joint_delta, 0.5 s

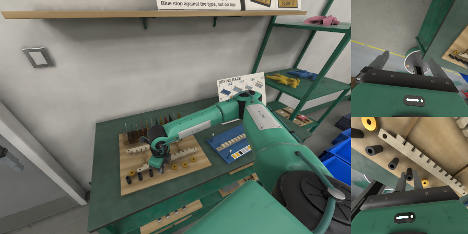R joints 81 46 -100 122 -105 79 41, 456 -172 46, 0 0 -100, 60 -80 0, 20. L joints 98 55 -86 107 98 -98 53, 553 288 263, 0 0 -100, 0 -100 0, 110. Torso joints 620. Base. Head -32 38. Camera 128 -45 624, 67 -41 -62, -53 -85 0

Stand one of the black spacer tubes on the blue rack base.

R519509515512525518497487 B500500500
